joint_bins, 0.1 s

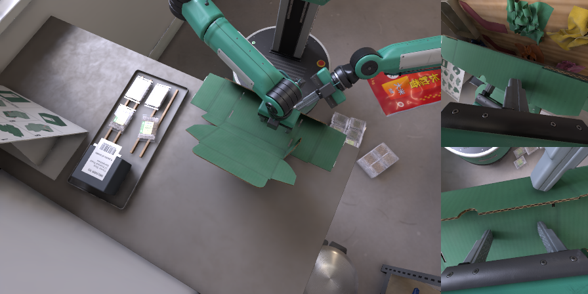R joints 97 -2 -104 68 -73 81 -108, 607 115 796, -10 1 -100, 9 100 0, 80. L joints 102 65 -116 132 -133 30 -107, 535 167 831, 56 -56 -61, 44 83 -35, 0. Torso joints 465. Base. Camera 967 138 1588, -26 -19 -95, -41 91 -7

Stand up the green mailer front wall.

128 128 128 128 128 128 128 185 138 132 118 125 168 125 96 0 128 128 128 128
